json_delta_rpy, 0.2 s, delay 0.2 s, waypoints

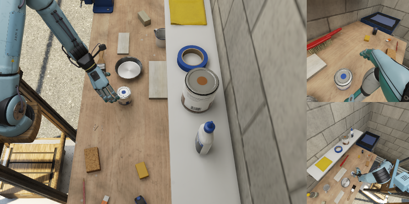R 531 186 149, 43 15 -89, 33 -95 0, 96, tips 15 -25 116, 21 117 117, 4 119 118, -12 119 114, -28 115 94. Camera 710 -530 1263, 1 49 -87, 100 -1 1

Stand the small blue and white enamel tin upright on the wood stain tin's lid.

{"arm": {"position": {"x": 30.0, "y": 10.0, "z": -60.0}, "thumb": {"thumb_x": -0.1, "thumb_y": 12.4, "thumb_z": 7.5}, "index": {"index_x": 0.0, "index_y": -11.6, "index_z": 7.1}, "middle": {"middle_x": 0.5, "middle_y": -11.7, "middle_z": 7.1}, "ring": {"ring_x": 0.0, "ring_y": -16.2, "ring_z": 7.6}, "little": {"little_x": 0.1, "little_y": -13.2, "little_z": 9.0}}}
